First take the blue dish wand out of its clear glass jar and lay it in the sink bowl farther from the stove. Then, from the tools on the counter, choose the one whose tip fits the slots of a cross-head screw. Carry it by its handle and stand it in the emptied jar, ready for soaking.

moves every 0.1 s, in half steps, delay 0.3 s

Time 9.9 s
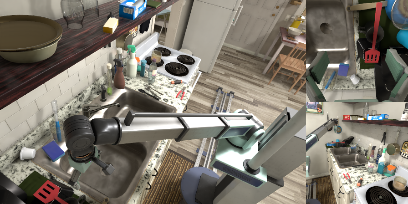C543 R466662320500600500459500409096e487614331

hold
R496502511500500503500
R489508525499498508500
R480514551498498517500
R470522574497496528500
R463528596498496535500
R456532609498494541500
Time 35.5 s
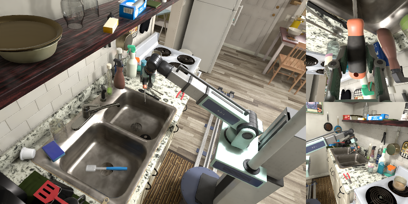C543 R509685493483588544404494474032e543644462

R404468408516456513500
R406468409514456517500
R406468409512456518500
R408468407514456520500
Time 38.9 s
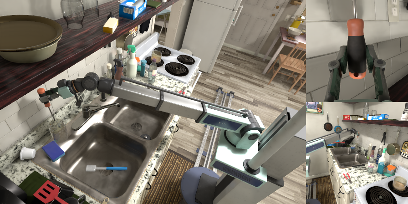C543 R395663407409537480518492402032e471647418

R504598499
R504590499
R503572497
R502556499
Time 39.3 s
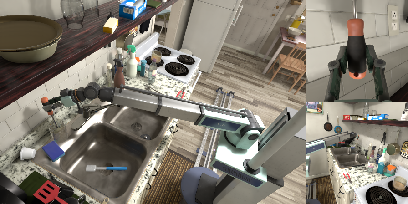C543 R396678407409537480518492402032e472660418

R502544499
R501538502
R503534500
R503530500
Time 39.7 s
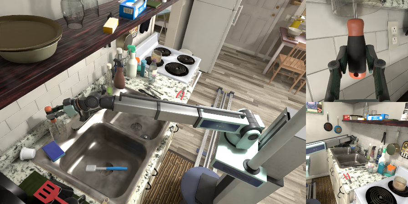C543 R396692407409537480518492402032e473674418

R502522499
R500510500
hold
hold
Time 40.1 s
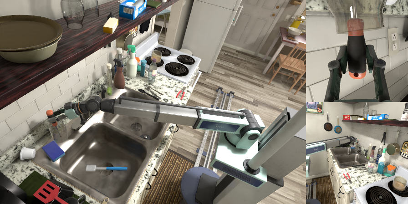C543 R397698407409537480518492402032e473678418

R499506498502500499540
R499506498502500499540
R499506498500500500540
R500500500500500500530
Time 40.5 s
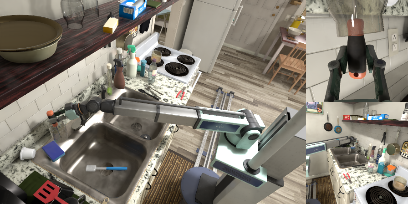C543 R397698407409537480518491402032e473679418

hold
hold
R507496502500500500521
R519490505
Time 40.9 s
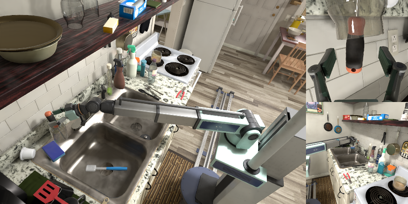C543 R397699406409537480518492402076e473679418

R539482509
R561474514
R582468518
R596462522
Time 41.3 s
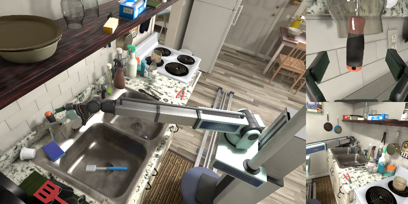C543 R399698407409537480518492402096e476678418

R599460522
R590462521
R574470517
R553480511
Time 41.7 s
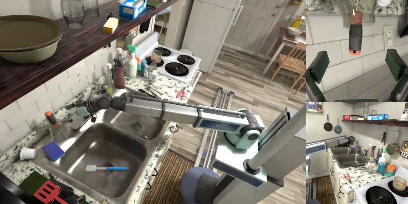C543 R415691410409537480518492402096e491673421

R534486506
hold
R506498501
hold
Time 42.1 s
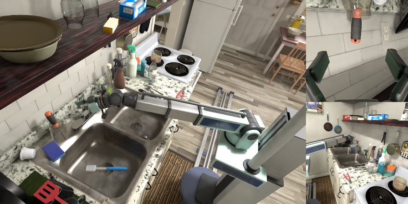C543 R425687413409537480518492402096e500669423

hold
hold
hold
hold
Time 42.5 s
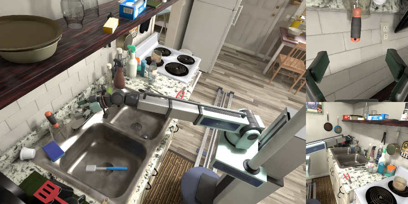C543 R426687413409537480518492402096e502669423

hold
hold
hold
hold
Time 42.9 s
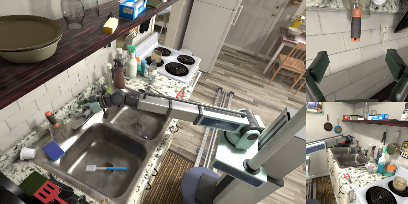C543 R426687413409537480518492402096e502669423

done
